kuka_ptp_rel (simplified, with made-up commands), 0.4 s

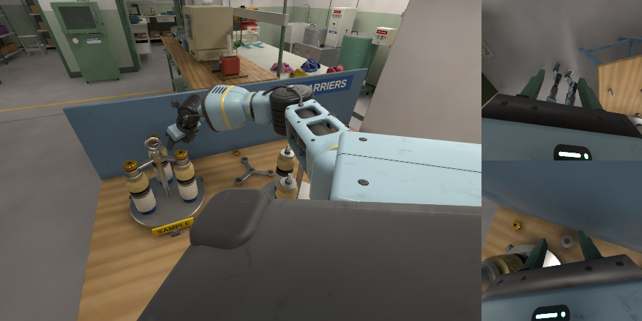R joints 105 67 -97 68 -99 44 19, 622 -602 131, 56 -13 -82, -23 -97 0, 59. L joints 126 56 -81 120 -73 104 -96, 398 253 317, 0 1 -100, 31 -95 -1, 64. Torso joints 450. Base. Head -66 38. Camera 124 -79 577, 32 -72 -61, -91 -41 0

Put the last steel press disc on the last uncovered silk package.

R: PTP_REL {A1 -4.98, A2 -2.82, A3 0.10, A4 -4.80, A5 1.55, A6 -4.94, A7 -1.67}
